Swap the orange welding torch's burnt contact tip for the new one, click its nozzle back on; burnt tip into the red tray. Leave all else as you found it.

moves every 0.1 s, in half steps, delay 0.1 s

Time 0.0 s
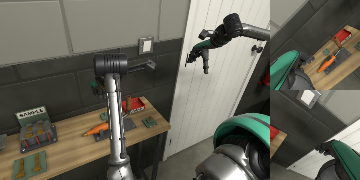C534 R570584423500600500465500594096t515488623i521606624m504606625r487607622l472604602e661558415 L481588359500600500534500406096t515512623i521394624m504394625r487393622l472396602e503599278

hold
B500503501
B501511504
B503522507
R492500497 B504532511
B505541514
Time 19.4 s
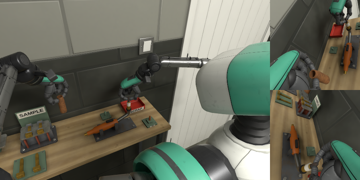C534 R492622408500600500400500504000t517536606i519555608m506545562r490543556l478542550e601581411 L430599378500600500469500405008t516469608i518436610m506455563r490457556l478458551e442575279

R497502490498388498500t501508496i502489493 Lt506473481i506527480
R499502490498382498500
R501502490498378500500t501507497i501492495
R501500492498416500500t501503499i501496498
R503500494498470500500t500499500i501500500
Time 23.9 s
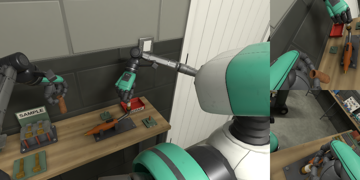C534 R492623407499600500456499410000t518534606i519554608m507545563r490543556l478542551e577589404 L430599378500600500469500405008t518469608i518437609m506455563r490457556l478458551e442575279

hold
R500498498502508498500t501506497i501495497
R498498498502520498500t500501499i500499499
R498498500502560500500t500499500i500501500e562498529
R500500502504598500500t500498500i500502500
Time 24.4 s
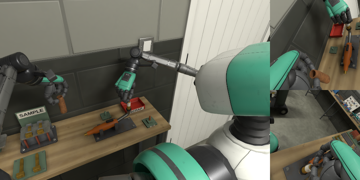C534 R492623407500600499452499413000t518534607i520554608m507545563r490543556l478542551e578589404 L430599378500600500469500405008t518469608i518437609m506455563r490457556l478458551e442575279

R502500504502618500500t500498500i500502500
R504500502502620500500t500497500i499503500e589468523
R502498502500614502500t500495501i499507500m500499503r500499502l500499501
R504498502502610502500t500497500m500499506r500497503l501498505
R504498502502608502500t500501499m500500506r500498506l500499503
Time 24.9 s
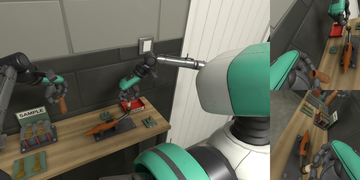C534 R492623407501600500401501485007t517529607i519559608m507544563r490542557l478542551e599583411 L430599378500600500469500405008t518469608i518437609m506455563r490457556l478458551e442575279

R506498501502608502500t500503499i499501499m500500506r500499504l501498503e489468493
R504498500502610502500m500500506l501498503
R504498500502618500500r500500502
R502498500502624500500t500503500i500497500r500500504l500500504e416466470
R504498498502626500500t500504500i501495500
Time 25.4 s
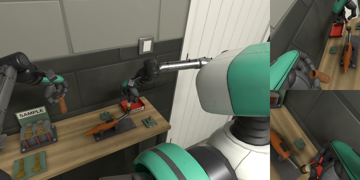C534 R493623407500600499430501572007t517531606i518563608m507544573r490540563l479538557e595575409 L430598378500600500469500405008t518469608i518437609m506455563r490457556l478458551e442575279

R504496498504628498500t500504500
R503500496502628496500t500503500i501495500e390496443
R502500496502628498500t500499500i500495500e393498434
R502500496502626498500t500497500i500495500e399502428
R501500494500616498500t501501499i500499499e410492422
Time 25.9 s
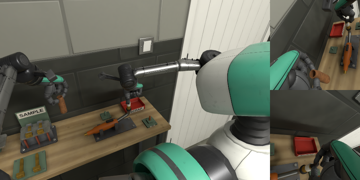C534 R494623407499600499531501595001t517534607i519556608m507544574r490540566l479539560e571572397 L430599378500600500469500405008t518469608i518437609m506455563r490457556l478458551e442575279

R499496494500574498500t501505498i501498498m500500498r500501498l500501498
R500496496500518500500t501508496i501495496m500500497r500500497l501500497
R504498500500450498500i501493496m500500497r500500497l501500497e534498532
R502498504500402500500t500504498i501494496m500500497r500500497l501501497
R502496504500376500500t500503499i501495497m500500497r500500497l501500498e592468563 Le500498502
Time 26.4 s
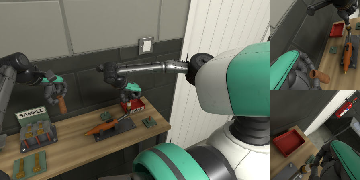C534 R494623407500600500567500574000t518535605i519556607m507544571r490540563l479539557e562571390 L430599378500600500469500405008t518469608i518437609m506455563r490457556l478458551e442575279

R500496504500370500500t500504498i501494497m500500497r500500497l500500498
R500498504500370500500t500505497i501494496m500500497r500500497l500500498
R498496502498372500500m500500497l500500498
R496498500498372500500t500507497i501492496m500500497r500501497l500501498
R496498500498372500500m500500497l500501498e593534537
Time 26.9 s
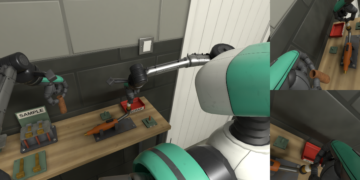C534 R493623407501600500465500594000t518535605i519556607m507544566r490540559l479540553e586567404 L430599378500600500469500405008t518469608i518437609m506455563r490457556l478458551e442575279

R496498498498380502500
R496498498498388502500m500501498r499501499l500501499
R496500498498392502500
R496498497498394502500
R496498497500396502500i502492495r500502499
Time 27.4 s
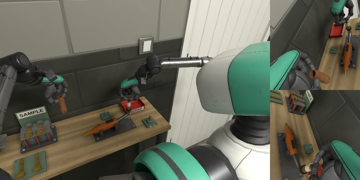C534 R492623407501600500402501520000t517535606i519555608m507545563r490542556l478541551e601578411 L430599378500600500469500405008t518469608i518437609m506455563r490457556l478458551e442574279

R496498497500394500500
R497498494500388500500
R497498494500382500500
R497498494498380500500t501506497i501494496
R499498494498422500500t500502499i500498499
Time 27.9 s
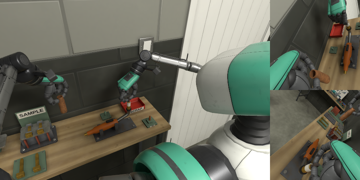C534 R492622407500600501426500433000t517535606i520555608m507545562r490543556l478542551e588589408 L430599378500600500469500405008t518469608i518437609m506455563r490457556l478458551e442574279

R500498496500478498500t499500500i500501500
R500500500504546498500t499499500e547496523
R502500502504594498500t500498499i500503500
R504500502502618498500t500498500i500503500
R504498502500618500500t500496501i499504500e589468523
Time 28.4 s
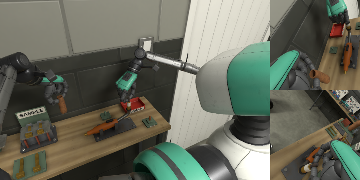C534 R491622407500600501428500430003t517533606i520556608m507545562r490543556l478542551e586588408 L430599378500600500469500405008t518469608i518437609m506455563r490457556l478458551e442574279

R504498502500614502500t500497500
R504498502502610502500i499504500m500499502r500499501l500499501
R504500502502608500500t500501499m500499506r500499502l500499504
R504500502502608500500t500502500m500498507r500498506l500499503e487466493
R504500502502610500500m500499507r500499504l501499505
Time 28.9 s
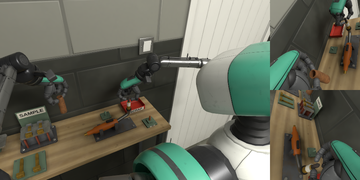C534 R492622407501600500402501520008t517529606i519562608m507544565r490542557l478541553e601578411 L430598378500600500469500405008t518469608i518437609m506455563r490457556l478458551e442574279

R504498502502618500500i499500500m499500505r500499507l501499504
R504496500502624500500t500503500i499497500m499501504l501499505
R504498498504626500500t500505500i500495500r500499504e405476463
R504498498504628498500i501495500l500500501
R504498498502628496500i501495500e390490443
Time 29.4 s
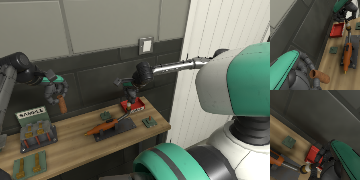C534 R493623407499600499464501593003t517533606i518560608m506543573r490540566l479539560e587572406 L430598378500600500469500405008t518469608i518437609m506455563r490457556l478458551e442574279

R503498496502628498500t500497500i500495500
R502498496502628498500i500495500e399508430
R501500494500620496500t501502498i500498498e408492419
R501496494500578496500t501506497i501496496m500500497r500500497l501500498
R499494494502524498500t501508496i501494495
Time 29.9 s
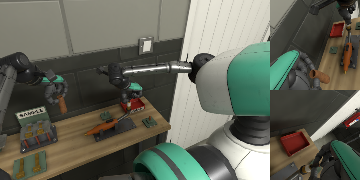C534 R494623407500600499566501575002t517533606i519555608m506544574r490540566l478539559e562572391 L430599378500600500469500405008t518469608i518437609m506455563r490457556l478458551e442574279

R502498500500456500500t501506497m500500497r500500497l501500497e530496529
R502496504500406500500t501506498i502492496m500500497r500500497
R500496504500378500500m500500497r500500497l501500498e594468563
R498496504500372500500m500500497r500500497l500500498
R498496502500370500500t501507497m500500497r500500497l500500498
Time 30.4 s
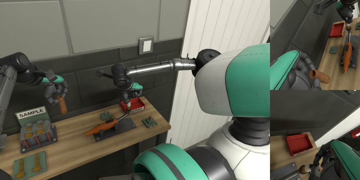C534 R494623407500600500533500594000t518535606i520555608m506544569r490540561l479539556e570568396 L430598378500600500469500405008t518469608i518437609m506455563r490457556l478458551e442575279

R498498502498370500500t501508496i500492495m500500497l500500498
R496498500498372500500m500500497r500501498l500501498
R496498500498374500500e593530537
R496498498498380502500m500501498r500501498l500501498
R496498498498388502500
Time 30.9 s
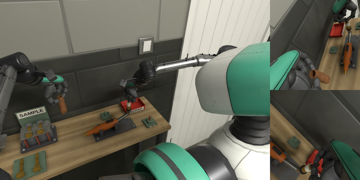C534 R493623408501600500430501571000t517535606i519555608m506544564r490540558l479540553e595570408 L430599378500600500469500405008t518469608i518437609m506455563r490457556l478458551e442574279

R496498497498394500500
R496498497500396500500r499502499l500501499
R496498497500394500500
R495498495500392502500
R497498494498390500500
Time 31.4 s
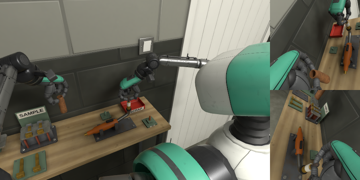C534 R492622407501600501401501486000t517535606i519555608m506545563r490542556l478541551e599583411 L430598378500600500469500405008t518469608i518437609m506455563r490457556l478458551e442575279

R497498494498382500500
R497498494500378500500
R499498494500410500500
R499498494500458498500
hold
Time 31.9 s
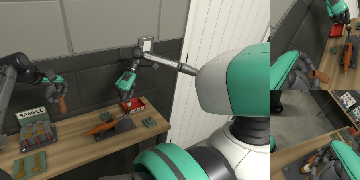C534 R491622407499600500452499412000t518534606i519554608m506545563r490542556l478542551e578589404 L430599378500600500469500405008t517469608i518437609m506455563r490457556l478458551e442575279

hold
hold
R502498498502506498500t500505498i501495498
R502498498502520498500t500501500i500499500e526496511
R502498500504560498500t500499500i500501500
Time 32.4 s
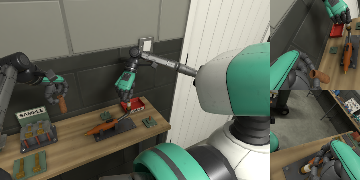C534 R491622407499600499455499411000t518534606i519554608m506545563r490542556l478542551e576589404 L430599378500600500469500405008t517469608i518437609m506455563r490457556l478458551e442575279

R502500502504598498500t500498500i500502500e599494538
R504502502502618500500t500498499i500503499
R506500501500618502500t500498500
R504498500500614502500t500496500i499504500e566452512
R504498500500610500500t500498500i499505500m500499503r500499502l500499501
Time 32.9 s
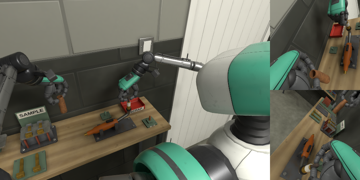C534 R492622407501600501406501466005t518531606i519557607m506545563r490542556l478542551e596586411 L430598378500600500469500405008t517469608i518437609m506455563r490457556l478458551e442574279

R504498502502608500500t500501500m500500506r501497503l501498505
R504498502502608500500m500500506r500499506l500499504e487474493
R504500500502610502500m500500506r500499504l501498504
R504500500502618500500m500499505l501499504
R502498500502624500500t500504500i501497500m500500505r500500505l501499504e414468470
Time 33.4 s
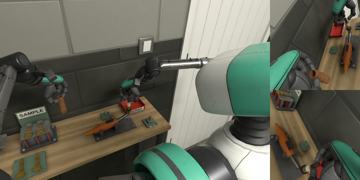C534 R493623407500600499417501556007t518531607i518563608m506544570r490540561l478540555e598576410 L430598378500600500469500405008t517469608i518437609m506455563r490457556l478458551e442574279

R502498500502628498500t500505500i501495500m500500503
R504498498502628498500e394486452
R503498496502628498500t500499500i500495500e394488442
R503498496502628498500t500497499i500495500
R502498496502628496500t500499499i500500499e398506426
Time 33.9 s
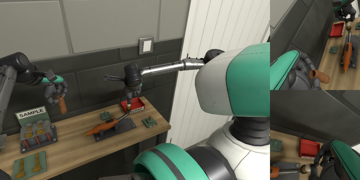C534 R493623407499600499510501600001t517534607i519558608m506543574r490540566l479539559e576572401 L430599378500600500469500405008t517469608i518437609m506455563r490457556l478458551e442575279

R501502494500616496500t500503498i500498498m500500499r500500499l500501499e410494420
R501498494502574498500t501507497i501496497m500500497r500500497l500500498
R502498498500518498500t501507497i501494497l501500497
R502498500498450498500t501506498i502493497m500500497r500500497l501501497e534494530
R502496504500400500500t500506498m500500497r500500497l501501497
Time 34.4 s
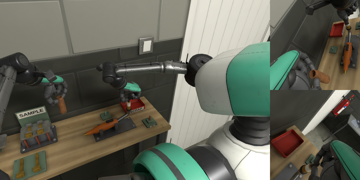C534 R493623407500600500575500566000t518535605i519556607m506544572r490540564l479539557e559571387 L430599378500600500469500405008t517469608i518437609m506455563r490457556l478458551e442574279

R502496504500376502500i501492496m500500497r500500497
R500498504500372500500t500507497m500500497r500500497l500500498
R498498502500372500500m500500497r500500497l500500498e603490556
R498498502500372500500
R498498500498370500500m500500497r500501498l500501498e602518544
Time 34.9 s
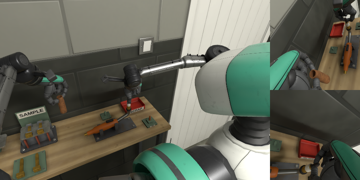C534 R493623407501600500487500599000t518535606i519556608m506544567r490540559l479540553e580567402 L430599378500600500469500405008t517469608i518437609m506455563r490457556l478458551e442575279

R498500500498372500500
R496500500498380500500
R496500498498388502500m500501498r499501499l500501499e551544520
R496500498498392502500
R498500498498396502500
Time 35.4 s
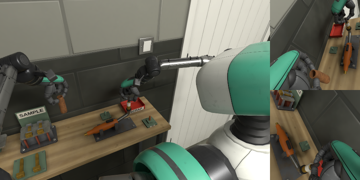C534 R493622407501600500407501537000t518536606i519556608m506544564r490541557l478541551e600575410 L430599378500600500469500405008t517469608i518437609m506455563r490457556l478458551e442574279

R496500497500396500500r500502499
R496500497500392500500
R498498496500388500500
R498498496500382500500
R498498496500382500500t501506497i501494496
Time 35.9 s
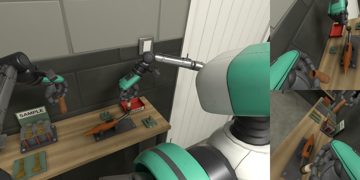C534 R492622407500600500414500449000t517535606i519556608m506545563r490543556l478542551e593587410 L430598378500600500469500405008t517469608i518437609m506455563r490457556l478458551e442575279

R498498496498422500500t500502499i500498499
R500498496500478500500t499500500i500501500
R500500500502546498500t499499500i500502500e547498521
R502500502502594496500t499499499i499503500
R504500502502616498500t499498500i499503500
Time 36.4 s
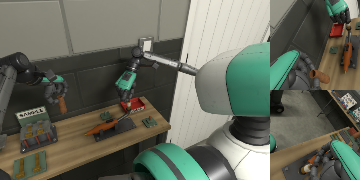C534 R491622407499600500443499418002t518534607i519556607m506545563r490543556l478542551e581589406 L430599378500600500469500405008t517469608i518437609m506455563r490457556l478458551e442574279

R504500500502618500500t500496501i500504500e589468523
R504498502502614502500t500497500
R504498502500610502500t500499499i499503500m500499503r500499502l500499501
R504500502500608502500t500501499i499502500m500499506r500498505l501498505
R504500502502608500500m500500506r500499504l500499504e489466493
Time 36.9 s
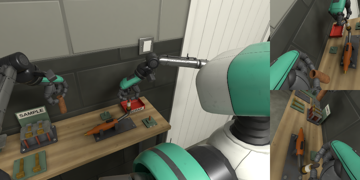C534 R492622407501600500400501501008t517530606i518561607m506544563r490543556l478541551e601581411 L430599378500600500469500405008t517469608i518437609m506455563r490457556l478458551e442574279

R502498500502610500500m500500506r500497504l501498504
R502498500502618500500m500500505r500498504l500499504
R502496500502624500500t500502500i500497500m500500505r500499505l501499504
R504498500502628498500t500505500i500495500e401476462
R504498498502628498500
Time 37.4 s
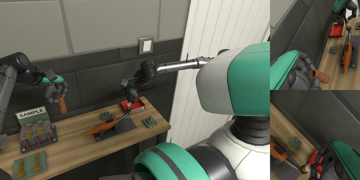C534 R493623407500600499445501584006t517531606i518562608m506543573r490540564l479539558e591573408 L430599378500600500469500405008t517469608i518437609m506455563r490457556l478458551e442574279

R503500496502628498500i500495500e395490444
R502498496502628498500t500497500i500495500
R502498496502628496500i500497500e399506428
R501500494500618496500t501502499i500498498m500500499e408490419
R501496494500578498500t501506498i501496497m500500497r500500498l500501498
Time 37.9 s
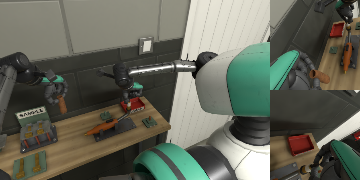C534 R493623407499600499549501587002t517532606i519556608m506544574r490540566l479539559e566572394 L430599378500600500469500405008t517469608i518437609m506455563r490457556l478458551e442574279

R502494496502526498500t501508497i501494496r500500497l501500497
R504498500500458498500t501506497m500500497r500500497l501500497e527500527
R502498502500404500500i501493497m500500497r500500497l501500497
R502496504498376500500t500506497i501492496m500500497r500500497
R500496502500372500500m500500497r500500497l500500498
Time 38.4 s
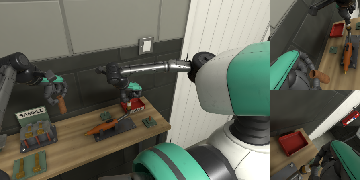C534 R493623407500600500553500585000t518535605i519556608m507544570r490540562l479539556e565570393 L430598378500600500469500405008t517469608i518437609m506455563r490457556l478458551e442574279

R498498502500372500500t500507497m500500497r500501497l500500498e603486554
R498498500500370500500m500500497l500501498
R498498500498370500500
R498498500498372500500m500500497r500501498l500501499e591530537
R498498498498380502500
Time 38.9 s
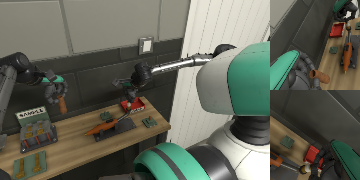C534 R493622407501600500447501585000t518535606i519556608m507544566r490541558l479540553e590569406 L430599378500600500469500405008t517469608i518437609m506455563r490457556l478458551e442574279

R498498498498386502500
R498500498498392500500i502492495m500501499r499501499l500501499
R496500498498394500500
R496500497498396502500
R498498496498394502500
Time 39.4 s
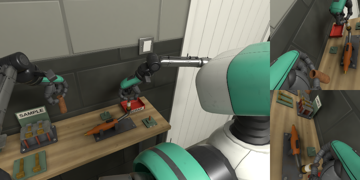C534 R492622407501600501400501504000t518535606i519556608m507545563r490542556l478541551e601580411 L430598378500600500469500405008t517469608i518437609m506455563r490457556l478458551e442574279

R498498496500390500500
R498498496500382500500
R498498496500378500500
R498498496498412500500
R500498496500458500500
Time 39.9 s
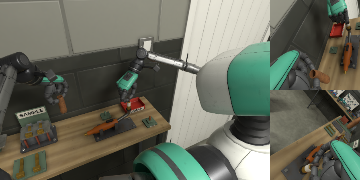C534 R492622407500600500440500420000t518535606i520555608m507545563r490542556l478541551e582589406 L430598378500600500469500405008t517469608i518437609m506455563r490457556l478458551e442574279

R500498498
hold
hold
R500498500502508498500t500504498i500496497
R500498500502520498500t500501500i500499500
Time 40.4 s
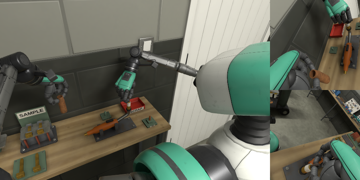C534 R492622407499600499456499410000t518535606i520555608m507545563r490542556l478541551e576588403 L430599378500600500469500405008t517469608i518437609m506455563r490457556l478458551e442574279

R500498502502560498500t500499500i500501500e564498531
R500500502502598498500t500498500i500502500
R504500502502616500500t500498499i500503499
R504498502502616502500t500497500i500503500e593468523
R504498500502612502500t500496500i500503500
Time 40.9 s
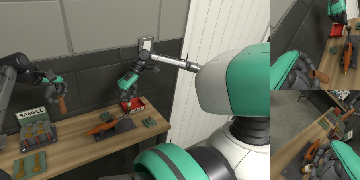C534 R492622407501600500415501448003t518532606i519557608m507545563r490542556l478541551e592588410 L430599378500600500469500405008t517469608i518437609m506455563r490457556l478458551e442575279

R504498500502608502500t500498500i499504500m500499504r500499502l500499502
R502498500502606502500t500501500m500498507r500498506l500498505
R504500502500608502500m500498507l500499504e489470493
R504500502500610500500m500500506
R502498502502618500500m500501504r500500502l501500502
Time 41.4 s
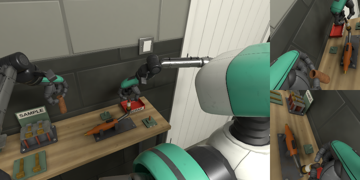C534 R493622407501600500407501537007t518530606i518562607m507543569r490540561l478540555e600577410 L430598378500600500469500405008t517469608i518437609m506455563r490457556l478458551e442575279

R502498500504624500500t500503500i500498500m499501503r500500504l501499504
R502498498504626500500t500505500i500496500e403472461
R502498498502628498500i500496500m500500501
R504498498502628498500t500503500i501495500e390490443
R503498496500628498500t500498500i501495500
